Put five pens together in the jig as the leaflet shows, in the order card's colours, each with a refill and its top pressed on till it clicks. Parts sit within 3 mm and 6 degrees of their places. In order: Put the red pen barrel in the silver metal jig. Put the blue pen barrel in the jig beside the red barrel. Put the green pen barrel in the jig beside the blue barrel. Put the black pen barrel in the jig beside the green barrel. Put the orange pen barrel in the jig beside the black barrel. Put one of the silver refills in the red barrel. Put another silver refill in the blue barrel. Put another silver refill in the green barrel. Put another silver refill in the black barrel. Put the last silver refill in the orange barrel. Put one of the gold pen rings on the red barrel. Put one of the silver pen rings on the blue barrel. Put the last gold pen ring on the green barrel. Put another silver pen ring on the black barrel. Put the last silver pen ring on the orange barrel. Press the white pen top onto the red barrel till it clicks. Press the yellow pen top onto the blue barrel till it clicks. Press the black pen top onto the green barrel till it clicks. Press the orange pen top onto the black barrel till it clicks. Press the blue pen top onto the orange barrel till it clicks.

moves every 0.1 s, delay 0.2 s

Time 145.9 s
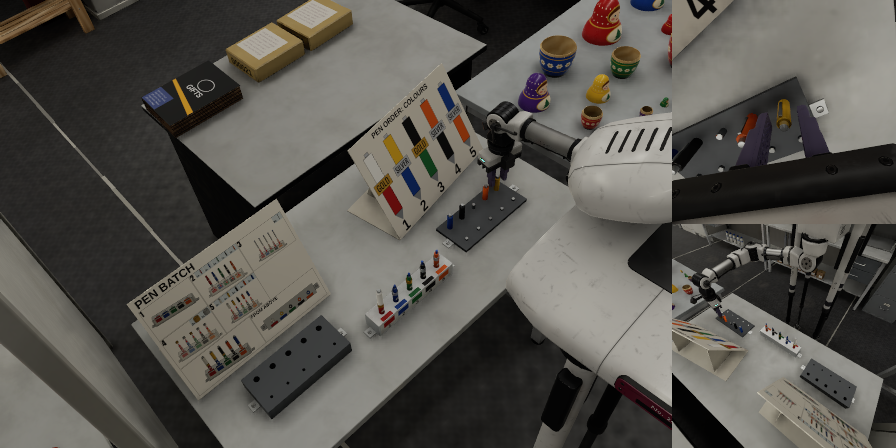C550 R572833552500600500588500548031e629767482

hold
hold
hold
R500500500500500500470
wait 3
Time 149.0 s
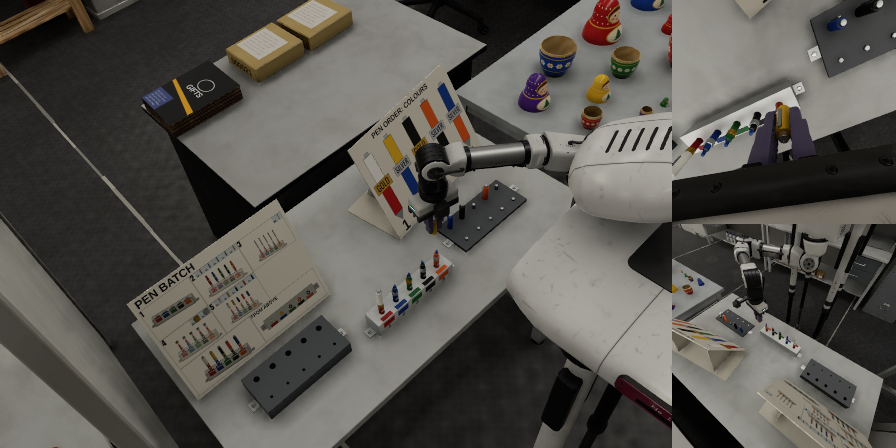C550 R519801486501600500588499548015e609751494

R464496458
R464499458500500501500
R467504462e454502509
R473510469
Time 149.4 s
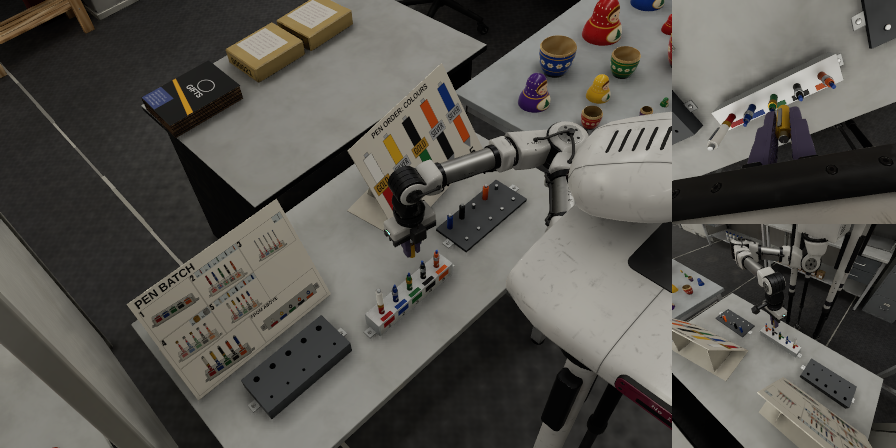C550 R505799468500600500588500548015e589747500

R482514480
R490514489
R496510496
hold
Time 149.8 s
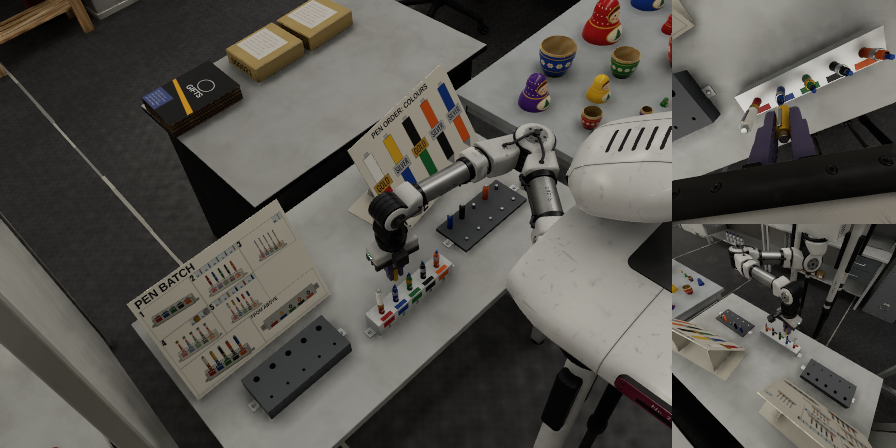C550 R497804459500600500588500548015e577750501

hold
hold
R500505500
R500510500
R500512500
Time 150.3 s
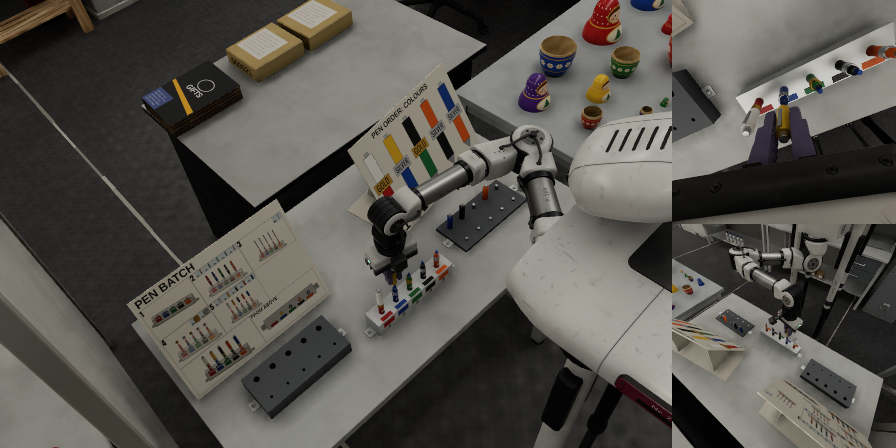C550 R497806458500600500588500548015e576750501

R501512500
R501512500
R500512500
R500511500
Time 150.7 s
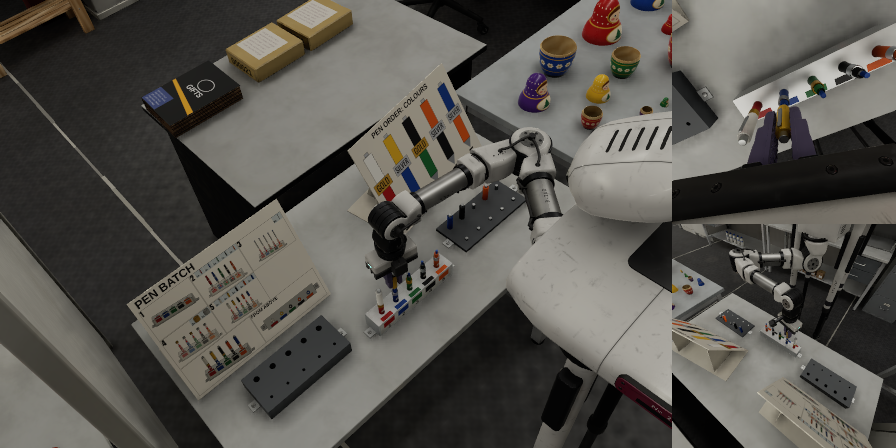C550 R497811458500600500588500548015e577753501

R500510500
R500509500
R500510500
R500511500
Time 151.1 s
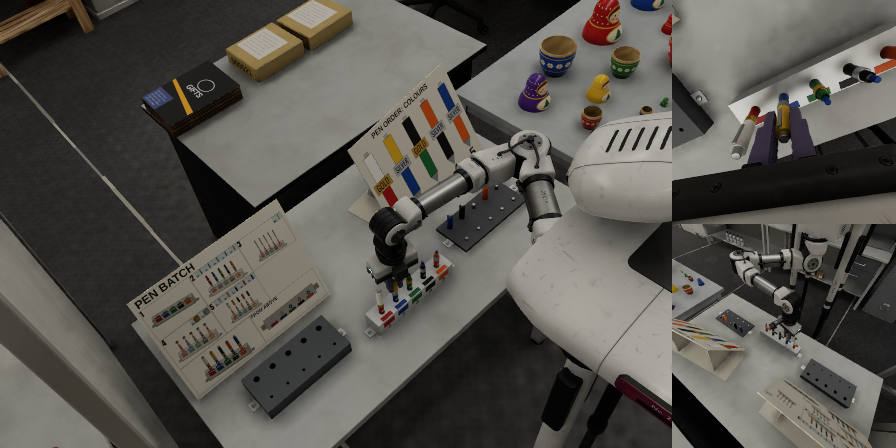C550 R497814458500600500588500548015e577754501

R500509501
R500502501
R500497501
R500498500
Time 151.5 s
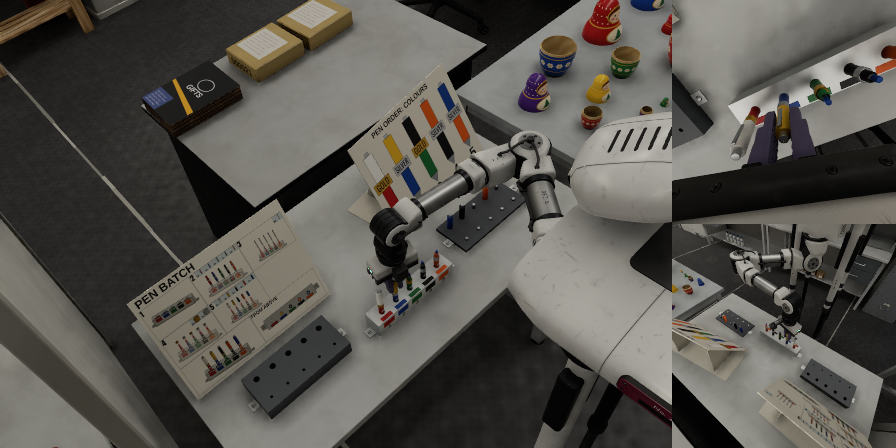C550 R497814458500600500588500548015e577754501

R500501500
R500503500
hold
hold
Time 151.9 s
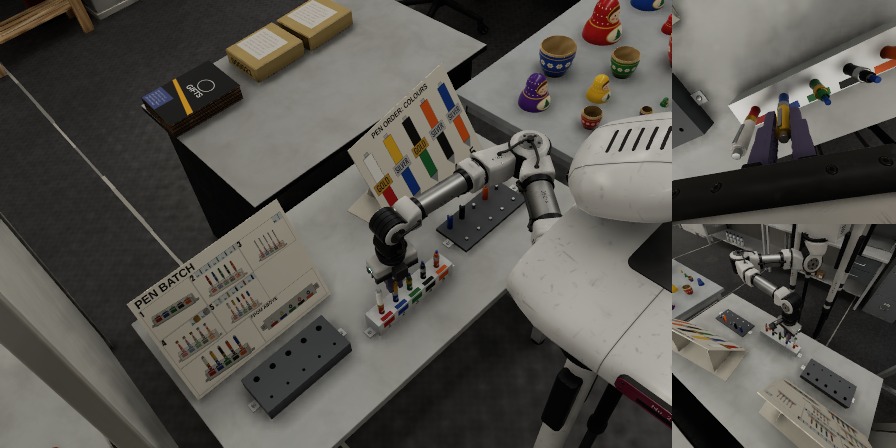C550 R497814458500600500588500548015e577754501

R500500500
hold
hold
hold
R500500500500500500516
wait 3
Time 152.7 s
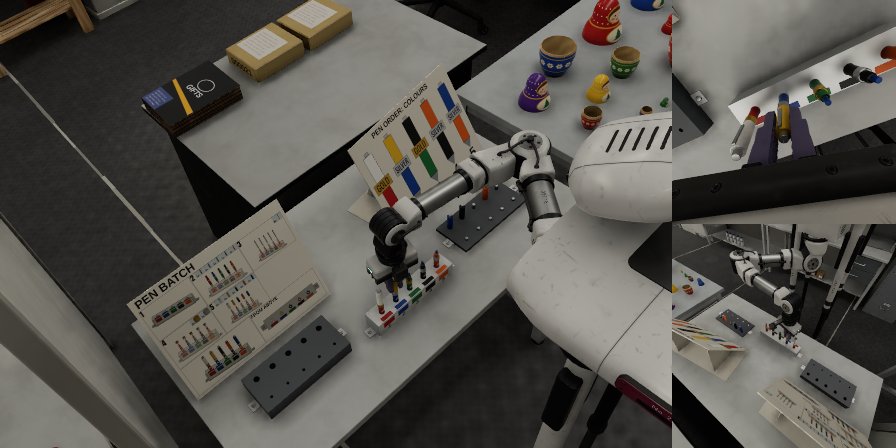C550 R497814458500600500588500548015e577754501

hold
hold
R500497500
R500489500
